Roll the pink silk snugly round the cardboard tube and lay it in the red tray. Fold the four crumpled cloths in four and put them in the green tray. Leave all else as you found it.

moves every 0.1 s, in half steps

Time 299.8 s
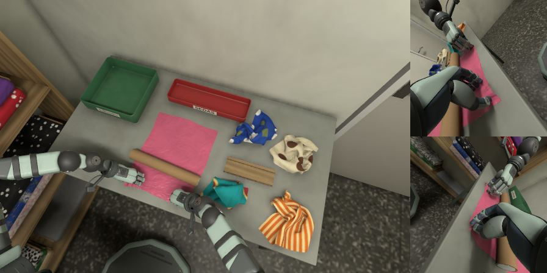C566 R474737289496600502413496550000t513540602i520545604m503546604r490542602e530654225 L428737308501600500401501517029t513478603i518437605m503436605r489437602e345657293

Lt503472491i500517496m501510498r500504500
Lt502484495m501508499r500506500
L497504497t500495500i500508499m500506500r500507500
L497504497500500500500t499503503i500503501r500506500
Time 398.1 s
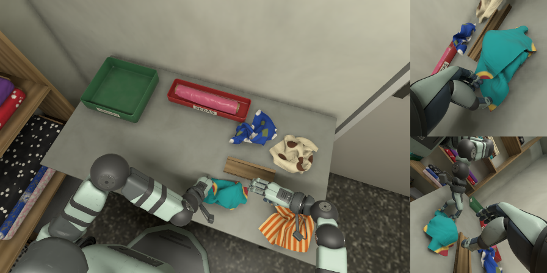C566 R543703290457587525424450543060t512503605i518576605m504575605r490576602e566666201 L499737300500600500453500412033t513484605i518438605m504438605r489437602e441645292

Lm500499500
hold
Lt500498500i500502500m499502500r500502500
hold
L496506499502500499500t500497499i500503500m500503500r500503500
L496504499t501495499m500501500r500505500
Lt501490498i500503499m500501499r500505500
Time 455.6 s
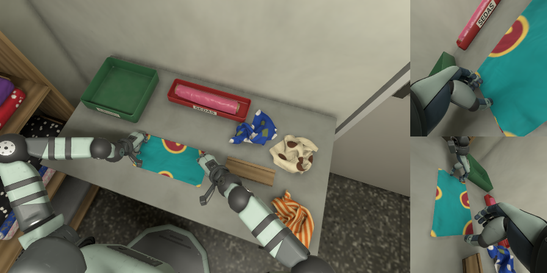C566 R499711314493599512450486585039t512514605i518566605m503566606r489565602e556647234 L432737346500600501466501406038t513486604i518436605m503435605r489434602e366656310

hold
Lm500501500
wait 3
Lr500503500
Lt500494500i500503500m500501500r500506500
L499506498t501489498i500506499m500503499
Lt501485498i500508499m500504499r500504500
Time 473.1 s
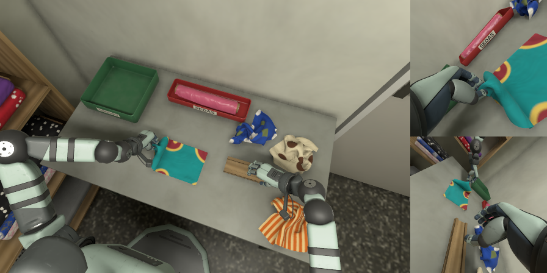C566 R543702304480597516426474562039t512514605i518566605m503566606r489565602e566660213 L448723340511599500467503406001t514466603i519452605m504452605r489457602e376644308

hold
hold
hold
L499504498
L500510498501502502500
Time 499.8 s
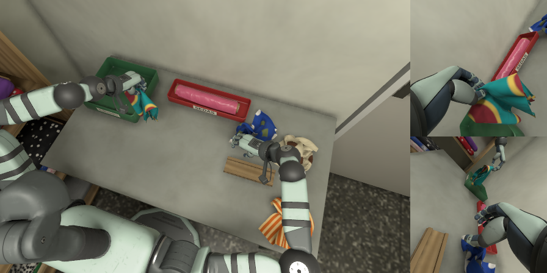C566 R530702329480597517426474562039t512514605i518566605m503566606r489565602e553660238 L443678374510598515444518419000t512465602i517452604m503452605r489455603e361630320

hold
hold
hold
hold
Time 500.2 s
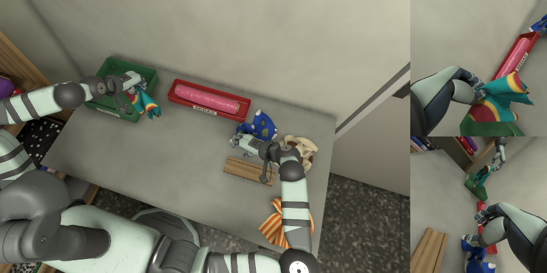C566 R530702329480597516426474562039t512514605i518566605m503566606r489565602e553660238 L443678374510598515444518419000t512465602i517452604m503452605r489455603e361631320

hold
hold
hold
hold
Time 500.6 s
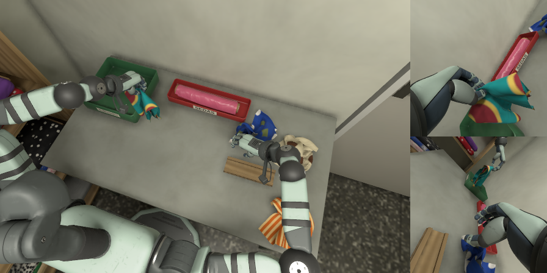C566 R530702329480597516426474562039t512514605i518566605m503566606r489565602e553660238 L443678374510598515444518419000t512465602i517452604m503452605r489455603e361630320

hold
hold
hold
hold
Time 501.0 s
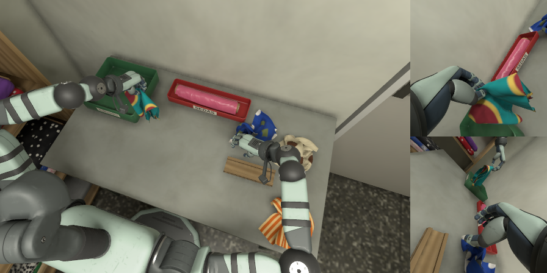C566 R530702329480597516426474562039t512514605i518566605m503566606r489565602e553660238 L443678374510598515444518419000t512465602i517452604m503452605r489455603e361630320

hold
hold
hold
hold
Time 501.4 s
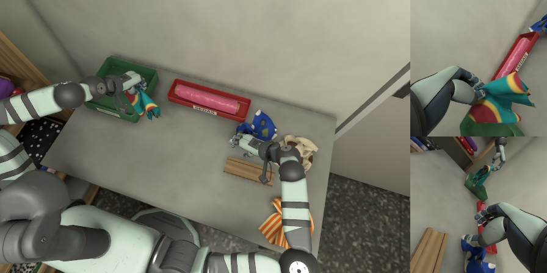C566 R530702329480597516426474562039t512514605i518566605m503566606r489565602e553660238 L443678374510598515444518419000t512465602i517452604m503452605r489455603e361630320

hold
hold
hold
hold
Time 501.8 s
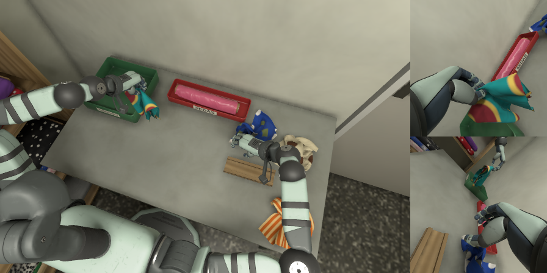C566 R530702329480597516426474562039t512514605i518566605m503566606r489565602e553660238 L443678374510598515444518419000t512465602i517452604m503452605r489455603e361630320

hold
hold
hold
hold
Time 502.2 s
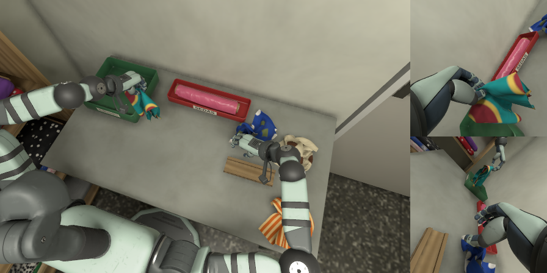C566 R530702329480597516426474562039t512514605i518566605m503566606r489565602e553660238 L443678374510598515444518419000t512465602i517452604m503452605r489455603e361630320

hold
hold
hold
hold
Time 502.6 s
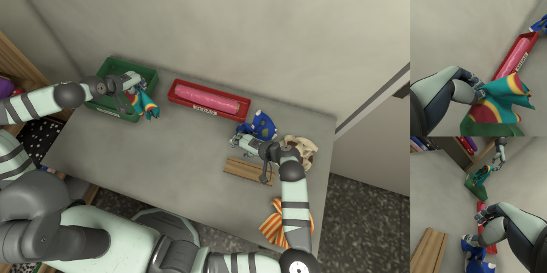C566 R530702329480597516426474562039t512514605i518566605m503566606r489565602e553660238 L443678374510598515444518419000t512465602i517452604m503452605r489455603e361630320

hold
hold
hold
hold
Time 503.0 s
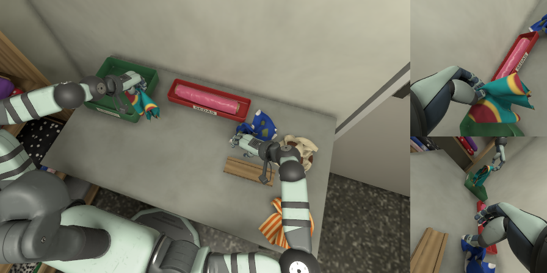C566 R530702329480597516426474562039t512514605i518566605m503566606r489565602e553660238 L443678374510598515444518419000t512465602i517452604m503452605r489455603e361630320

hold
hold
L494498499
L484498498500498500500
L468500498500496500500
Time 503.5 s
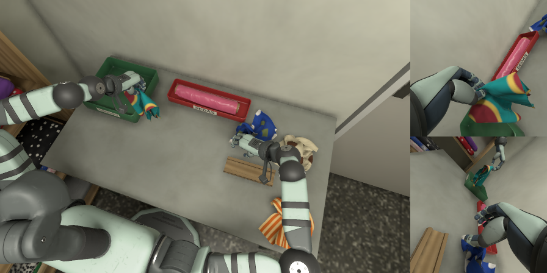C566 R530702329480597516426474562039t512514605i518566605m503566606r489565602e553660238 L442678374510598515444518419000t512465602i517452604m503452605r489455603e360631319

L449500497500492500500
L436498498500490500500
L430498499500490500500
L430500499500490500500
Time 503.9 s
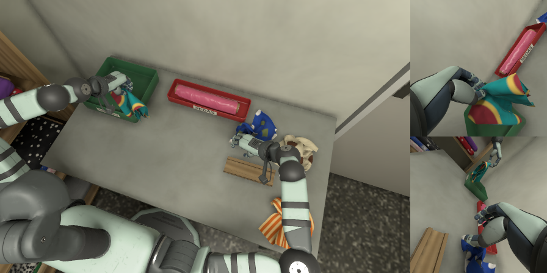C566 R530702329480597516426474562039t512514605i518566605m503566606r489565602e553660238 L429678374509598515450518415000t512465602i517452604m503452605r489455603e351633316

L430502499500488500500
L432502499500490500500e456530495
L434504500498490500500e456540503
L434510502498490500500
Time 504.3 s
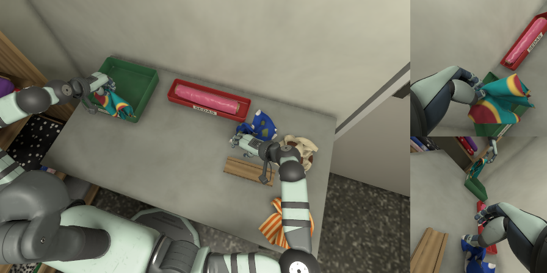C566 R530702329480597516426474562039t512514605i518566605m503566606r489565602e553660238 L414679374508598516457518412000t512465602i517452604m503452605r489455603e340639314

L433516503500490502500
L435518504502490500500
L439520505500490500500
L442524508500490500500
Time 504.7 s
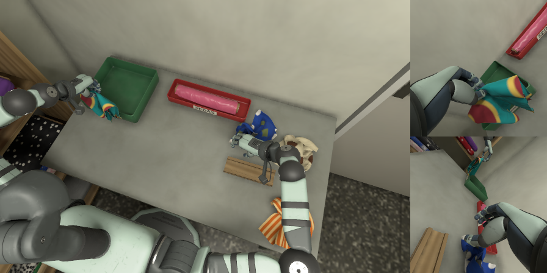C566 R530702329480597516426474562039t512514605i518566605m503566606r489565602e553660238 L400683375507598516464517408000t512465602i517452604m503452605r489455603e331647312

L453530515
L465536524500496502500
L481540534
L495540542
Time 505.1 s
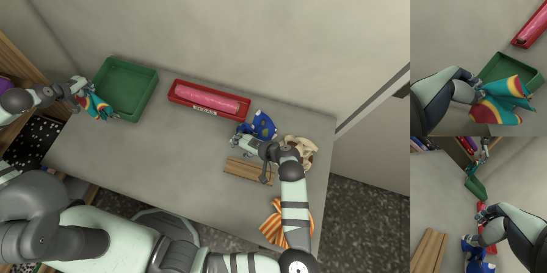C566 R530702329480597516426474562039t512514605i518566605m503566606r489565602e553660238 L393690380506599516467517407000t512465602i517452604m503452605r489455603e328653312

L506538547500500500500
L512534551498500501500
L517530554498500501500
L519528554498500501500
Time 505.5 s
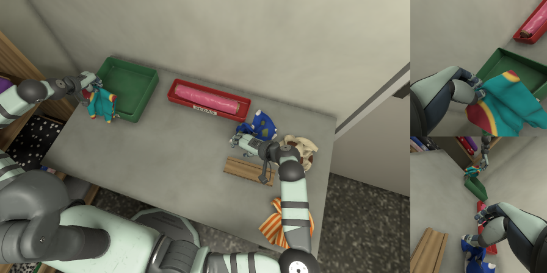C566 R530702329480597516426474562039t512514605i518566605m503566606r489565602e553660238 L395699392505599514466515407000t512465602i517452604m503452605r489455603e333652318

L520530553498500501500
L520530553496500501500
L520530553496500501500
L520532553496500501500
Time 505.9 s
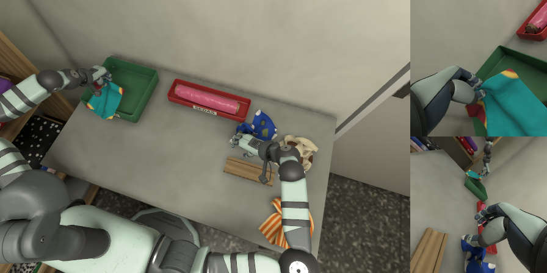C566 R530702329480597516426474562039t512514605i518566605m503566606r489565602e553660238 L399706405503599511466511407000t512465602i517452604m503452605r489455603e343651326

L518534552496500501500r500501500
L518534550496500501500
L519536548496500501500
L517538546495500503500
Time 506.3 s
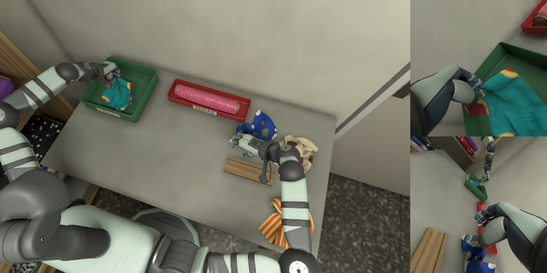C566 R530702329480597516426474562039t512514605i518566605m503566606r489565602e553660238 L404714416502600506466507406000t512465602i517452604m503452605r489456603e354653335

L514538541495500503500
L512534534496500501500
L508526525496500501500
L504518516
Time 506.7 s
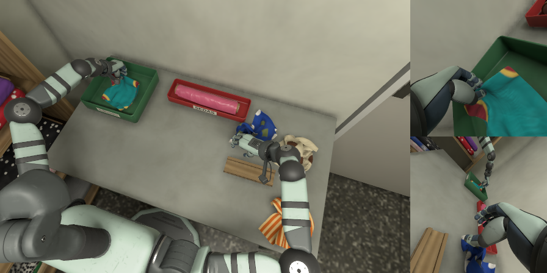C566 R530702329480597516426474562039t512514605i518566605m503566606r489565602e553660238 L407722424501600502466502406000t512465602i517452604m503452605r489456603e365658341

L500508506
hold
hold
hold
L499500498
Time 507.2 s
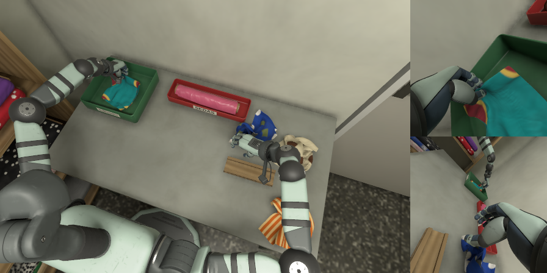C566 R530702329480597516426474562039t512514605i518566605m503566606r489565602e553660238 L407723425500600502466502406000t512465602i517452604m503452605r489456603e366658341

L500504500
L500506502498500500500
L501508504
L501508504
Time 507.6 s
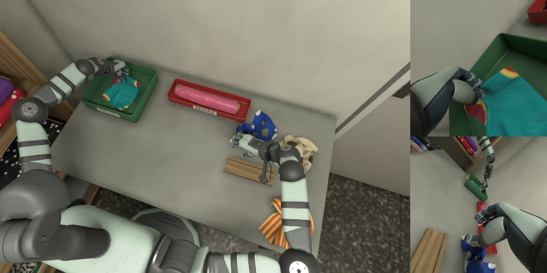C566 R530702329480597516426474562039t512514605i518566605m503566606r489565602e553660238 L407724426501600501466501406000t512465602i517452604m503452605r489456603e367660342

L501508502
L501508502
L501508504
L501508504498498501500
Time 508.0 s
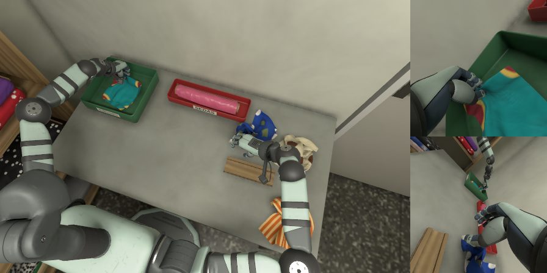C566 R530702329480597516426474562039t512514605i518566605m503566606r489565602e553660238 L408727428501600501466501406000t512465602i517452604m503452605r489456603e369661343

L500508502
L500508502
L501508502
L501508502
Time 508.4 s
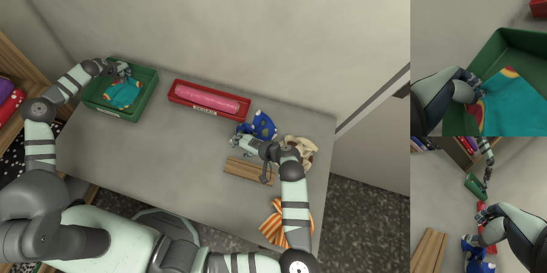C566 R530702329480597516426474562039t512514605i518566605m503566606r489565602e553660238 L408729428500600500467500406000t512465602i517452604m503452605r489456603e371663344

L501510502498500500500
L500510502
L500508502498500501500
L500508502
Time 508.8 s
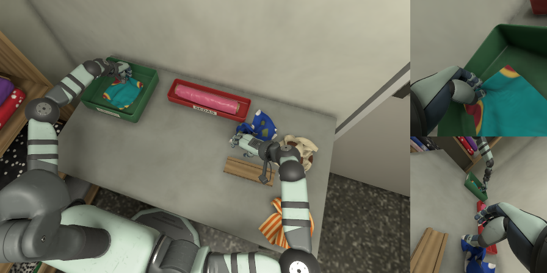C566 R530702329480597516426474562039t512514605i518566605m503566606r489565602e553660238 L408731429500600498467498406000t512465602i517452604m503452605r489456603e373664345

L501510502
L500510502
L500508502498500500500
L500506502
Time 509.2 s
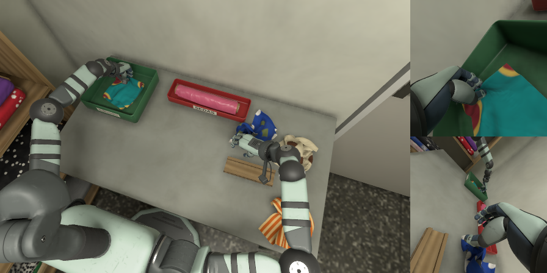C566 R530702329480597516426474562039t512514605i518566605m503566606r489565602e553660238 L409733430499600498467498406000t512465602i517452604m503452605r489456603e375666345

hold
L499500498
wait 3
L499500498t502491497i500507498
Lt502493497i500506498m501502499
Lt502494498
L498498500t501497499i499503499m500501500r500498500
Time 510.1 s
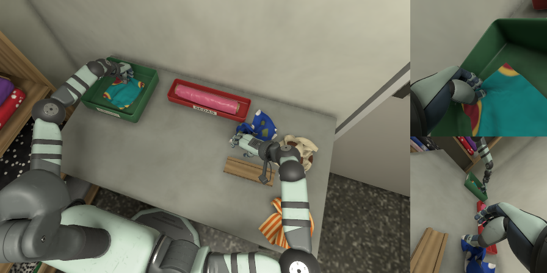C566 R530702329480597516426474562039t512514605i518566605m503566606r489565602e553660238 L409734431499600497467497406000t512465602i518452605m504452605r489456603e376667346

Lt501504501i500499500m500498500r500494500
L500498498500500502500t500507502i500496501m500497501r500494499
Lt500508502i500496501r500494500
hold
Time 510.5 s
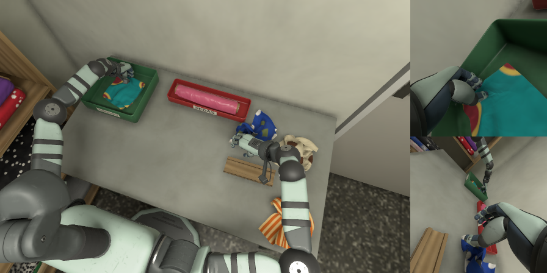C566 R530702329480597516426474562039t512514605i518566605m503566606r489565602e553660238 L409734431498600497467496406009t512471604i518449605m504449605r489450602e377667346

Li500498500m500498500r500497500
Lt500503500i500497500m500496500r500496500
L498498500
hold
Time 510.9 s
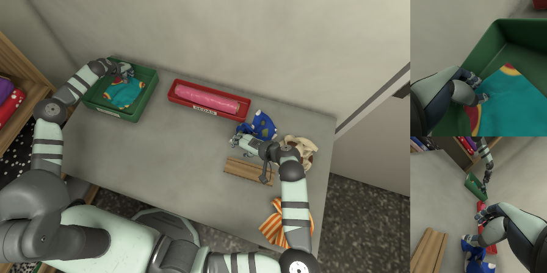C566 R530702329480597516426474562039t512514605i518566605m503566606r489565602e553660238 L409734431498600497467496406016t512475604i518446605m504446606r489445602e377667346

Li500499500
Lt501504500i500497500m500497500r500497500
Li500497500
Lt500503500
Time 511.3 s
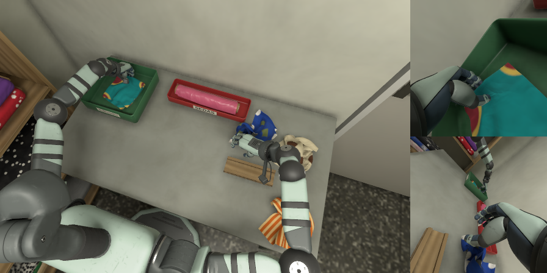C566 R530702329480597516426474562039t512514605i518566605m503566606r489565602e553660238 L409734431498600497467496406023t513479604i518443605m504443606r489442602e377667346

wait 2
Lt500501500i500498500m500499500r500499500
L498498500t500503500i500497500m500497500r500497500
Li500497500
hold
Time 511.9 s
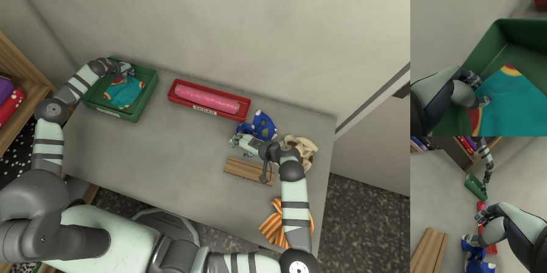C566 R530702329480597516426474562039t512514605i518566605m503566606r489565602e553660238 L409734431498600497467496406030t512482604i518440606m504439606r489439602e377667346

hold
hold
L499484498500500498500
L499468496502500499500t500501500i500499500m500499500r500499500
L500452494505500497500
